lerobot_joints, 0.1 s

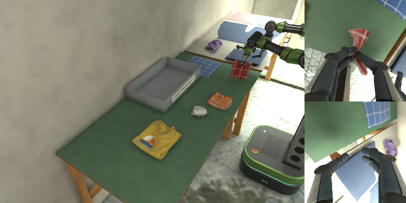R joints -9 -17 108 11 -93 20, 418 -151 132, 58 4 -81, 79 -24 56, 30, tips 0 -24 145, 12 23 147, -12 23 147. L joints -19 -14 108 31 -62 119, 417 60 154, 17 0 -98, 34 -94 5, 0, tips 0 8 145, 12 -6 146, -12 -4 146. Torso joints 813. Base. Camera 31 1598 1004, 48 -61 -62, -80 -59 -4
{"right_j1.pos": -9.5, "right_j2.pos": -17.4, "right_j3.pos": 108.4, "right_j4.pos": 11.1, "right_j5.pos": -92.7, "right_j6.pos": 19.7, "right_grip.pos": 24, "right_thumb_x.pos": 0.0, "right_thumb_y.pos": -24.3, "right_thumb_z.pos": 145.1, "right_index_x.pos": 11.5, "right_index_y.pos": 22.9, "right_index_z.pos": 146.7, "right_middle_x.pos": -11.5, "right_middle_y.pos": 23.1, "right_middle_z.pos": 146.7, "left_j1.pos": -19.2, "left_j2.pos": -14.0, "left_j3.pos": 108.5, "left_j4.pos": 30.9, "left_j5.pos": -62.0, "left_j6.pos": 118.9, "left_grip.pos": 0, "left_thumb_x.pos": 0.0, "left_thumb_y.pos": 8.1, "left_thumb_z.pos": 144.7, "left_index_x.pos": 11.5, "left_index_y.pos": -5.8, "left_index_z.pos": 146.5, "left_middle_x.pos": -11.5, "left_middle_y.pos": -4.1, "left_middle_z.pos": 146.2, "t1.pos": 812.7, "forward.pos": 0.0, "left.pos": 0.0, "turn_left.pos": 0.0}

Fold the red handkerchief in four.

{"right_j1.pos": -9.5, "right_j2.pos": -17.4, "right_j3.pos": 108.3, "right_j4.pos": 11.1, "right_j5.pos": -92.7, "right_j6.pos": 19.7, "right_grip.pos": 24, "right_thumb_x.pos": 0.0, "right_thumb_y.pos": -24.4, "right_thumb_z.pos": 145.0, "right_index_x.pos": 11.5, "right_index_y.pos": 23.2, "right_index_z.pos": 147.0, "right_middle_x.pos": -11.5, "right_middle_y.pos": 23.7, "right_middle_z.pos": 146.9, "left_j1.pos": -19.2, "left_j2.pos": -14.0, "left_j3.pos": 108.4, "left_j4.pos": 30.8, "left_j5.pos": -62.0, "left_j6.pos": 118.9, "left_grip.pos": 0, "left_thumb_x.pos": 0.0, "left_thumb_y.pos": -6.0, "left_thumb_z.pos": 137.8, "left_index_x.pos": 11.5, "left_index_y.pos": 6.7, "left_index_z.pos": 140.9, "left_middle_x.pos": -11.5, "left_middle_y.pos": 6.5, "left_middle_z.pos": 141.1, "t1.pos": 812.7, "forward.pos": 0.0, "left.pos": -0.2, "turn_left.pos": 0.0}
